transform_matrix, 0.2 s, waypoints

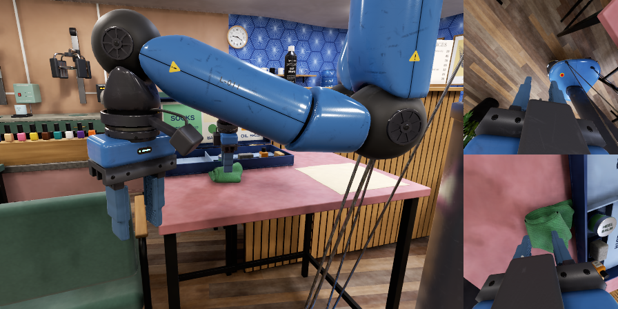R 482 -142 60, 13 -16 -98, 61 -77 20, 44. L 336 364 132, 8 -1 -100, -24 -97 0, 38. Base. Camera 67 591 309, 46 -85 -25, -88 -47 0
right matrix: 0.783 0.609 0.126 0.482 0.622 -0.766 -0.159 -0.142 -0.001 0.203 -0.979 0.060; gripper: 0.044
left matrix: 0.967 -0.244 0.076 0.336 -0.244 -0.970 -0.015 0.364 0.077 -0.004 -0.997 0.132; gripper: 0.038
base: 0.000 0.000 0.000

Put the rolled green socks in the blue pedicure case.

right matrix: 0.798 0.592 0.112 0.480 0.602 -0.782 -0.161 -0.140 -0.008 0.196 -0.981 0.043; gripper: 0.070
